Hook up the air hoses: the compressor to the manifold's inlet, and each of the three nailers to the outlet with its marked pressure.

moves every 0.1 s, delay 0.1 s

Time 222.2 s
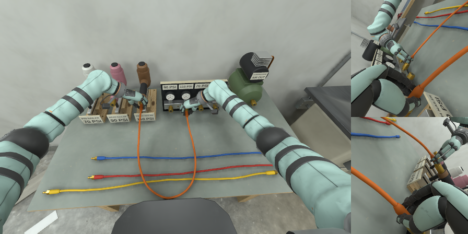C551 R513642369485598515401485499009t516530604i521551606m507552605e569594300 L457626366513597519401515492009t513469603i520448606m506447606e403584292 E497549

hold
hold
L498499506
R501500503 L498499502
R501500498 L499499499
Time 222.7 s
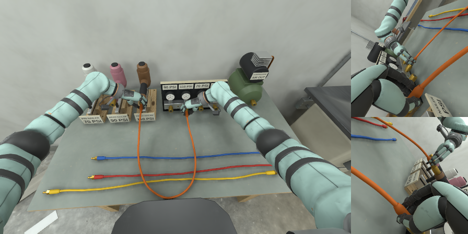C551 R513642369483597515402483499009t515530604i521551606m507552605e570595299 L457626366515597518402517492009t513469603i520448606m506447606e403585291 E497549

R501500496 L499499497
R501500495 L499498496
R501500495 L499498496
R501500494 L499498495
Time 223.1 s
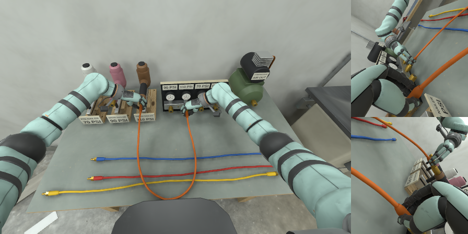C551 R513642366483597515402482500009t513530603i520551606m506552605e572597295 L457626363515597518402517491009t512469603i520448606m506447606e401585287 E497549

hold
L500498495
hold
Lt510460472i496525487m498526484
